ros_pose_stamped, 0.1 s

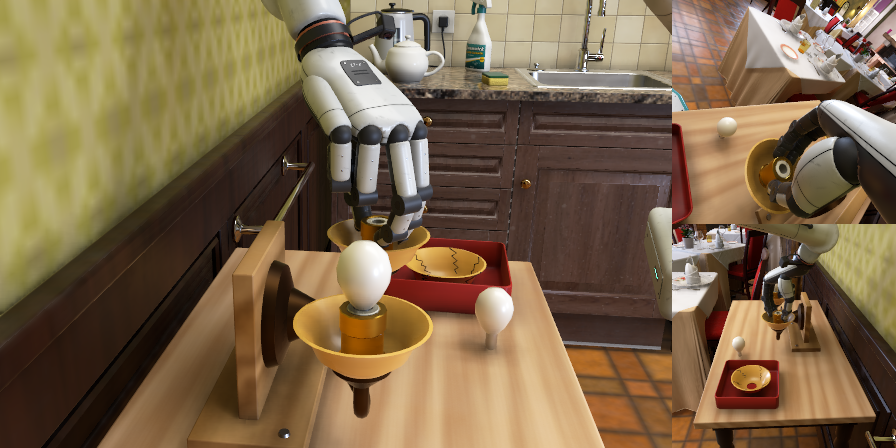R 522 407 161, 0 0 -100, -78 63 0, 31, tips 21 40 176, 34 92 178, 9 93 178, -14 57 90, -30 56 81. Camera 332 1119 413, 30 -90 -33, -95 -32 1
pose: {position: {x: 0.5216, y: 0.4073, z: 0.1608}, orientation: {x: 0.432, y: -0.902, z: 0.003, w: 0.000}}
gripper: {position: 0.0309}
thumb: {thumb_x: 0.0205, thumb_y: 0.0401, thumb_z: 0.1760}
index: {index_x: 0.0337, index_y: 0.0916, index_z: 0.1778}
middle: {middle_x: 0.0085, middle_y: 0.0929, middle_z: 0.1775}
ring: {ring_x: -0.0138, ring_y: 0.0571, ring_z: 0.0903}
little: {little_x: -0.0298, little_y: 0.0564, little_z: 0.0813}

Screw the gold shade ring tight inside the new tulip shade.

pose: {position: {x: 0.5208, y: 0.4076, z: 0.1610}, orientation: {x: 0.281, y: -0.960, z: 0.002, w: -0.002}}
gripper: {position: 0.0159}
thumb: {thumb_x: 0.0233, thumb_y: 0.0611, thumb_z: 0.1704}
index: {index_x: 0.0322, index_y: 0.0801, index_z: 0.1751}
middle: {middle_x: 0.0082, middle_y: 0.0838, middle_z: 0.1741}
ring: {ring_x: -0.0138, ring_y: 0.0572, ring_z: 0.0864}
little: {little_x: -0.0288, little_y: 0.0574, little_z: 0.0779}
